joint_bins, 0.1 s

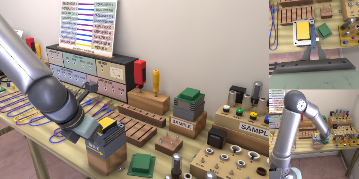R joints 53 17 -3 129 62 29 -110, 370 -311 144, 51 0 -86, 0 -100 0, 25. Torso joints 514. Camera 22 -727 539, 72 56 -41, 61 -79 -3

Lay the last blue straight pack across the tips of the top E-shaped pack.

128 128 128 129 128 128 127 69 128
